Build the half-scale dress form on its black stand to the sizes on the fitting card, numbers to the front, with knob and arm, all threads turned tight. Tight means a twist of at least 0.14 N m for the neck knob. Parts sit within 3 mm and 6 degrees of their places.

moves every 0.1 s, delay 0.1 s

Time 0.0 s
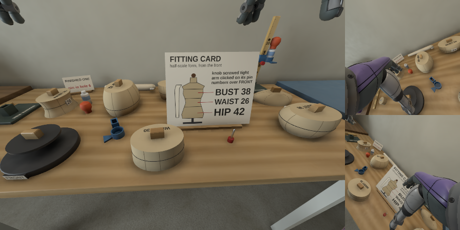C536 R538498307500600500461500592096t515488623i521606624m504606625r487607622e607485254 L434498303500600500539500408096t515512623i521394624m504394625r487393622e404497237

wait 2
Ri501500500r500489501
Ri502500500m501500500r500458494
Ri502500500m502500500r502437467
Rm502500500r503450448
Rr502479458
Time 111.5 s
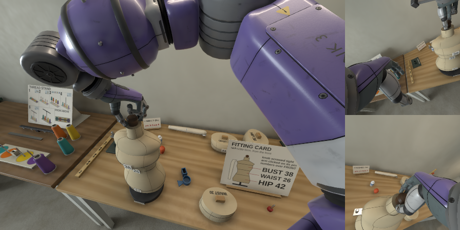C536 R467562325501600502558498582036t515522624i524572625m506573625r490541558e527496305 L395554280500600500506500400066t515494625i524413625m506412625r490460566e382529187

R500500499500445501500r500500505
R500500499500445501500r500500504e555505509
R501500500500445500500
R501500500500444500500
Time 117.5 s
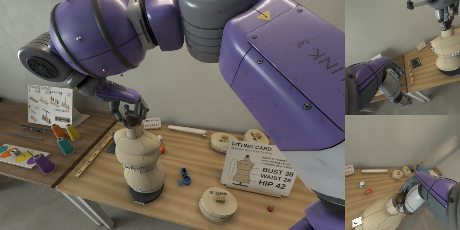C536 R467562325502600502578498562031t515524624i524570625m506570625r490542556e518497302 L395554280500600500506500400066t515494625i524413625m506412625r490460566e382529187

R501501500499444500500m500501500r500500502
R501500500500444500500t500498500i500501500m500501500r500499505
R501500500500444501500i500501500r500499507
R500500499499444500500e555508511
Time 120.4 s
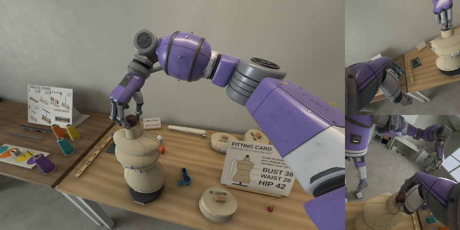C536 R467562325498600498436498424023t515530623i523567624m506568624r490540563e546529319 L395553280500600500506500400066t515494625i524413625m506412625r490460566e382529187

R500500500500529499500r500500497
R500500500500543500500r500501497e539489494
R500500500501552500500t503525491i498488497m500488496r500501497
R500500500501553501500t503526490i498488496m500488495e534476489
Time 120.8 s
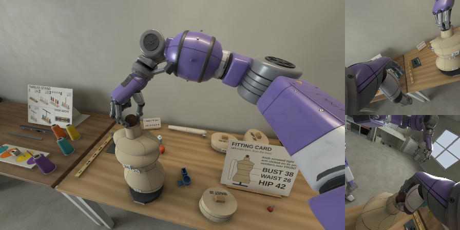C536 R467562325499600500408499460022t515529623i524566625m506567624r490541559e560525317 L395554280500600500506500400066t515494625i524413625m506412625r490460566e381529187

R499500500500550501500t504529488i498486495m500486494r500501498e522472489
R499500500500547501500
R500500500500547500500r500501499
R499500500500549500500r500501499e489468492
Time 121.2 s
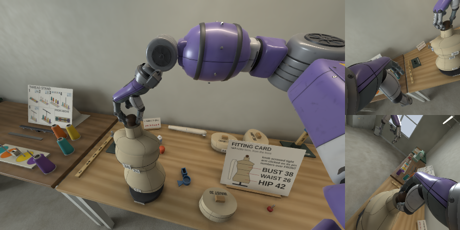C536 R467562325499600502404498529022t514529623i523566625m506567624r490542556e565513313 L395554280500600500506500400066t515494625i524413625m506412625r490460566e381529187

R499500500500551501500
R499500501501553501500e467470494
R499500501501554500500
R499500501501557500500e446476492
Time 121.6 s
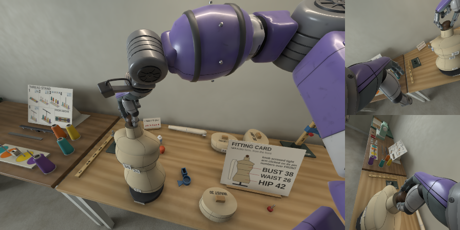C536 R467562325500600503447498585022t514529623i524566625m506567624r490543555e553502311 L394554281500600500506500400066t515494625i524413625m506412625r490460566e381529187

R499500501500558500500
R499500500500559500500e444490490
R499500500500557500500
R500500500501558500500e449504490
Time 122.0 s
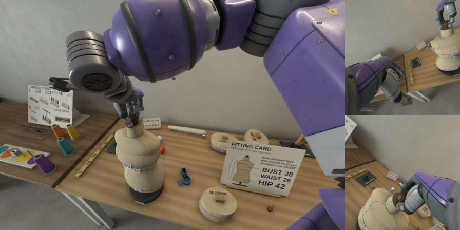C536 R467562325501600502525497597022t514529623i524566625m506567624r490543555e531498307 L395554280500600500506500400066t515494625i524413625m506412625r490460566e382529187

R500500500500558499500e454505488
R500500500500557499500e457504485
R500500500501557500500
R500500500501554500500e472516494
